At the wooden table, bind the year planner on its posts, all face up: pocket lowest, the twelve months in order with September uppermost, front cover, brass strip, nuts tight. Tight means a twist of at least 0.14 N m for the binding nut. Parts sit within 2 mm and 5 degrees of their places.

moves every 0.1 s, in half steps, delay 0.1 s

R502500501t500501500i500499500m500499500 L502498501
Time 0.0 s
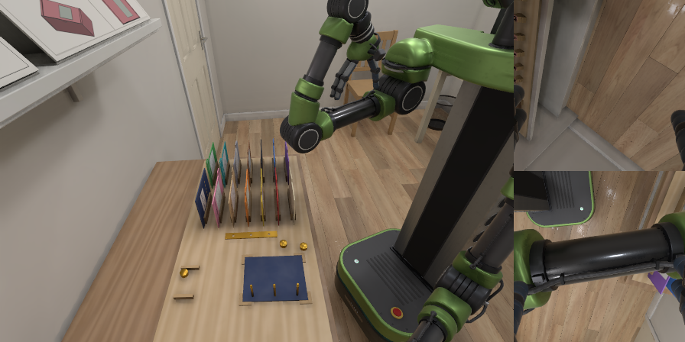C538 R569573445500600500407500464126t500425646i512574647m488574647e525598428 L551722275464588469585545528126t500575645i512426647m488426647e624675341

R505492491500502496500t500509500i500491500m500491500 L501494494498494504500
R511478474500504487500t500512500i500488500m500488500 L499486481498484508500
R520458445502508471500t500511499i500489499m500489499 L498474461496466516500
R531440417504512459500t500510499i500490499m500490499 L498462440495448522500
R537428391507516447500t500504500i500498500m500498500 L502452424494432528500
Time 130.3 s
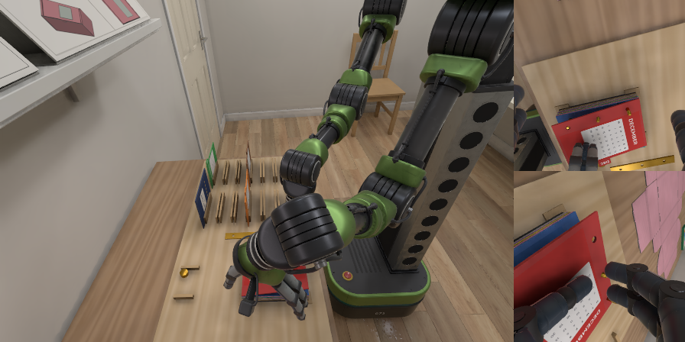C538 R506636339474566429477425438011t500485645i512513646m488514647e563581442 L493618312500600502406500534126t500575645i512426647m488426647e564603358

R503514504
R503512504
R503510504
R503508504
R503508506
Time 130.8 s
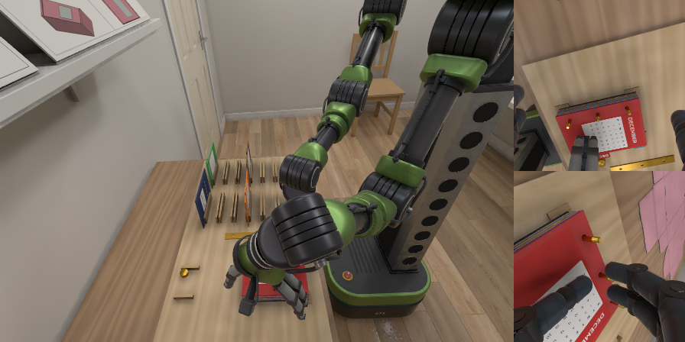C538 R506639338474567430477426437011t500485645i512513646m488514647e562577440 L493618312500600502406500534126t500575645i512426647m488426647e564603358

R505504507
R505502507
hold
hold
hold
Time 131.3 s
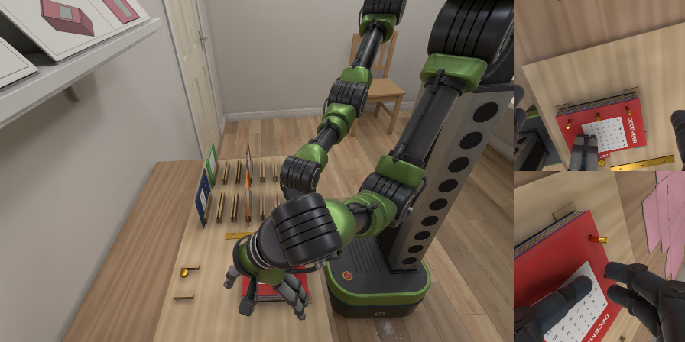C538 R506640339474567430477426437011t500485645i512513646m488514647e562578440 L493618312500600502406500534126t500575645i512426647m488426647e564603358

R502484508503492504500
R505466516505484507500
R506440528507472513500
R506422540511462517500
R505410559513452523500
R501408575515444526500
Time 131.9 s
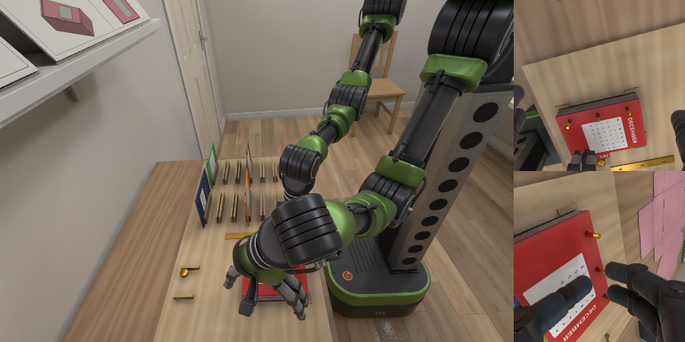C538 R507633342480568430490427432011t500485645i512513646m488514647e563583443 L493618312500600502406500534126t500575645i512426647m488426647e564603358

R493418598515440526500
R485434619517440527500
R476458639516442525500
R470478654516446525500
R466490663515448524500
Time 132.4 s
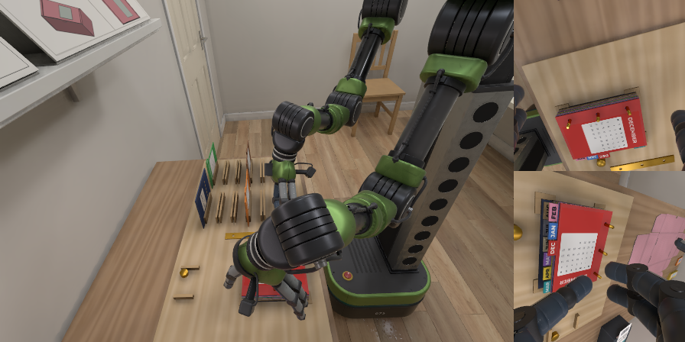C538 R505617366497574433537439430011t500485645i512513646m488514647e563596457 L493618312500600502406500534126t500575645i512426647m488426647e564603358

R462498666515448524500
R461500667515448524500
R461502667515448524500
R461500667515450524500
R462500666515450524500
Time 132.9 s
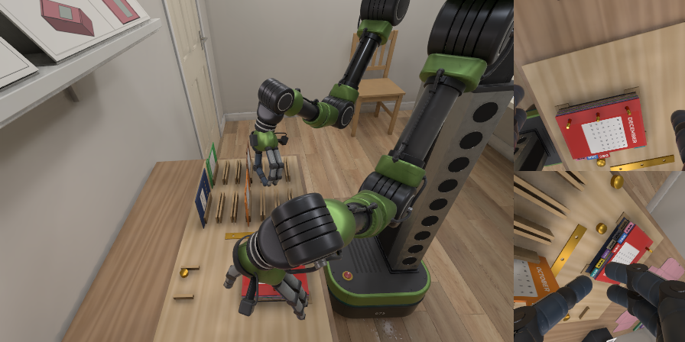C538 R496616401507581442570454445011t500485645i512513646m488514647e563606475 L493618312500600502406500534126t500575645i512426647m488426647e564603358

R463500664515450524500
R463502664515450524500
R463500664515450524500
R463502664515450524500
R465500660515452524500
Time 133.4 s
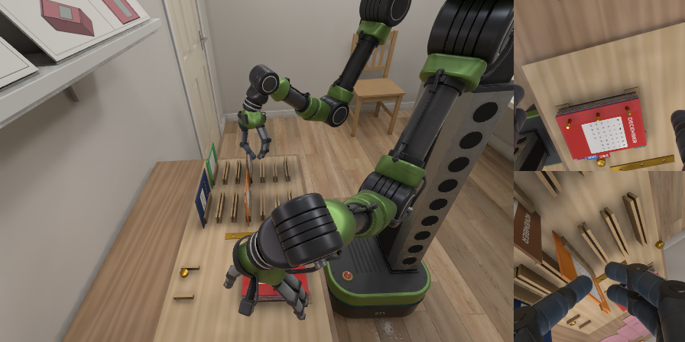C538 R489617432512587453590471468011t500485645i512513646m488514647e563610487 L493618312500600502406500534126t500575645i512426647m488426647e564603358

R467504652514454521500
R472508630511460517500
R477514603509468514500
R486524574508478511500
R491532552505486507500
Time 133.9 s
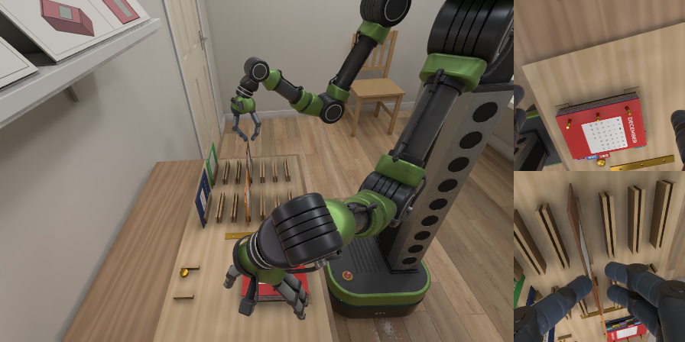C538 R481619464512593465599487499011t500485645i512513646m488514647e563612499 L493618313500600502406500534126t500575645i512426647m488426647e564603358

R496542529504492505500
R499548515501496503500
R502550505
R501544503
R504530502
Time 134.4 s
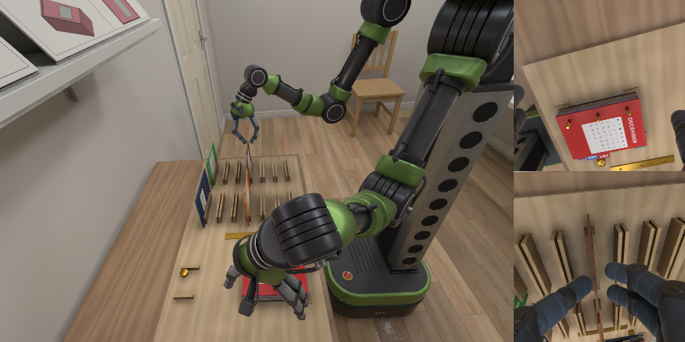C538 R480628468511594468599489503011t500485645i512513646m488514647e567614501 L493618312500600502406500534126t500575645i512426647m488426647e564603358

hold
hold
R501500503
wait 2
Rt500505500i500495500m500495500
hold
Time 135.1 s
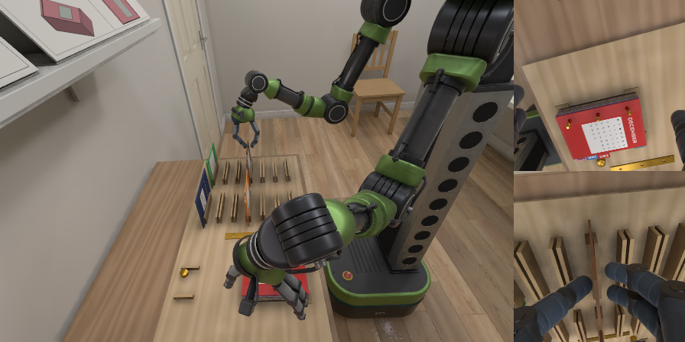C538 R480631469511594467599489503011t500485645i512513646m488513647e568615501 L493618312500600502406500534126t500575645i512426647m488426647e564603358

Rt500505500i500495500m500495500
Rt500505500i500495500m500495500
Rt500505500i500495500m500495500
Rt500504499i500497499m500497499
Rt500511494i500492496m500492496
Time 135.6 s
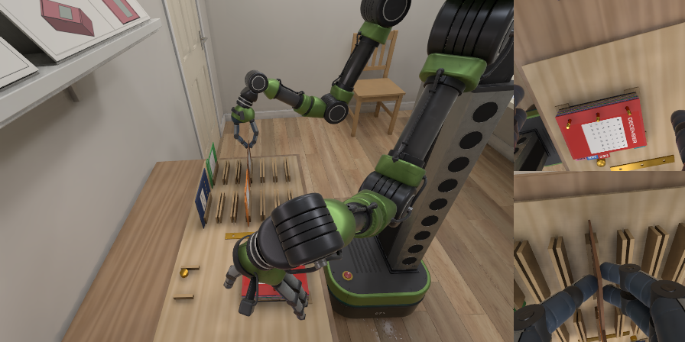C538 R480631469511594467599489503000t500491646i512508647m488508647e568615501 L493618312500600502406500534126t500575645i512426647m488426647e564603358

Rt500518489i500486492m500486492
R502488501t500519489i500484492m500485492
R502468501t500519489i500484492m500484492
R502442501498502499500t500519490
R502418501496504498500
R504392502492508494500
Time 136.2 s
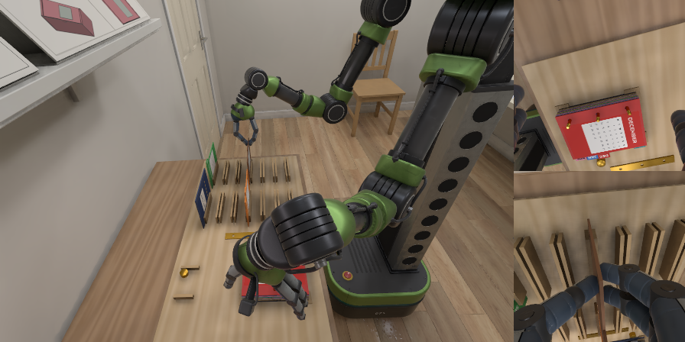C538 R480625468511594467599489503000t500493644i512507646m488507646e565613501 L493618312500600502406500534126t500575645i512426647m488426647e564603358

R503366499489512490500
R511362479482518483500
R524376442475526475500
R540410403467534469500
R549446374464540465500
